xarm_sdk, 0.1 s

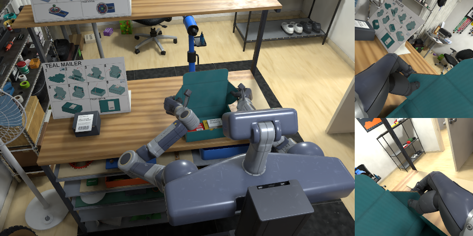R 598 -142 1051, 83 37 -42, 41 -91 1, 0, tips 15 38 124, 21 51 125, 4 53 125, -12 54 121, -28 55 110. L 599 143 1051, 81 -40 -42, -44 -90 0, 0, tips 15 -38 124, 21 -51 126, 4 -53 124, -13 -55 122, -28 -52 109. Base. Camera -402 283 1926, 70 -10 -71, -16 -99 -2
right.set_servo_cartesian([597.8, -142.0, 1050.7, 178.8, -64.9, 25.3])
right.set_gripper_position(0)
right.move_thumb(14.9, 38.4, 124.4)
right.move_index(21.2, 51.4, 125.0)
right.move_middle(4.3, 52.7, 124.9)
right.move_ring(-12.4, 54.1, 121.3)
right.move_little(-27.9, 55.4, 109.6)
left.set_servo_cartesian([599.5, 142.5, 1050.6, -179.7, -65.1, -26.5])
left.set_gripper_position(0)
left.move_thumb(14.7, -38.0, 124.3)
left.move_index(21.2, -50.6, 125.6)
left.move_middle(3.8, -53.4, 124.5)
left.move_ring(-13.3, -54.9, 122.4)
left.move_little(-28.5, -51.9, 109.1)
base.move(0.0, 0.0, 0.0)

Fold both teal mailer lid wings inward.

right.set_servo_cartesian([597.9, -141.8, 1050.2, 179.1, -64.8, 20.7])
right.move_thumb(17.1, 55.3, 117.5)
right.move_index(20.0, 45.3, 122.0)
right.move_middle(3.9, 48.6, 122.9)
right.move_ring(-12.2, 52.4, 120.6)
right.move_little(-27.6, 52.5, 109.1)
left.set_servo_cartesian([598.5, 140.1, 1049.0, -180.8, -64.7, -19.8])
left.set_gripper_position(1)
left.move_thumb(16.4, -54.1, 118.5)
left.move_index(20.1, -41.8, 122.1)
left.move_middle(4.0, -50.1, 122.7)
left.move_ring(-12.0, -50.5, 120.9)
left.move_little(-27.5, -50.9, 108.7)
base.move(0.2, 0.1, 0.0)
